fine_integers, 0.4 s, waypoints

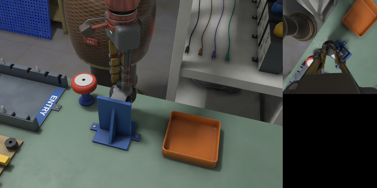R 508 265 143, 0 0 -100, 71 71 0, 30. Camera 1018 484 646, -67 -22 -71, -34 94 4
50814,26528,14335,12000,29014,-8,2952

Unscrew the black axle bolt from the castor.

50763,26734,14355,-1048,31308,65,1833
